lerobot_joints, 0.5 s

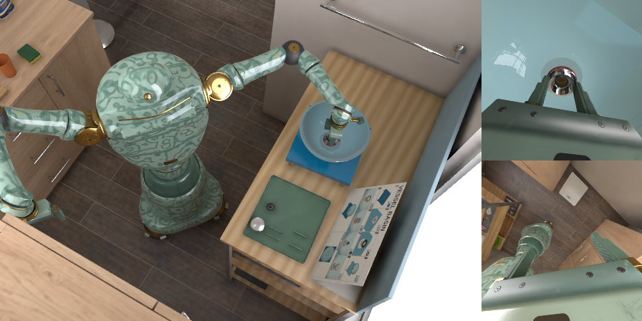R joints 15 132 -4 105 164 -103 41, 345 -454 373, 0 0 -100, 0 -100 0, 110. L joints 64 102 -71 88 -111 93 -163, 301 645 140, 0 0 -100, 84 -54 0, 47. Torso joints 357. Base. Camera 971 -50 1808, -38 17 -91, 36 93 2
{"right_j1.pos": 14.6, "right_j2.pos": 132.0, "right_j3.pos": -4.2, "right_j4.pos": 105.3, "right_j5.pos": 163.8, "right_j6.pos": -102.8, "right_j7.pos": 40.5, "right_grip.pos": 100, "left_j1.pos": 64.2, "left_j2.pos": 101.9, "left_j3.pos": -70.9, "left_j4.pos": 88.5, "left_j5.pos": -111.3, "left_j6.pos": 93.1, "left_j7.pos": -163.4, "left_grip.pos": 42, "t1.pos": 357.3, "forward.pos": 0.0, "left.pos": 0.0, "turn_left.pos": 0.0}

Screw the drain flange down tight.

{"right_j1.pos": 14.6, "right_j2.pos": 132.0, "right_j3.pos": -4.2, "right_j4.pos": 105.3, "right_j5.pos": 163.8, "right_j6.pos": -102.9, "right_j7.pos": 40.5, "right_grip.pos": 100, "left_j1.pos": 64.0, "left_j2.pos": 101.6, "left_j3.pos": -70.8, "left_j4.pos": 88.3, "left_j5.pos": -111.6, "left_j6.pos": 93.6, "left_j7.pos": -163.6, "left_grip.pos": 56, "t1.pos": 357.2, "forward.pos": 0.0, "left.pos": 0.0, "turn_left.pos": 0.0}
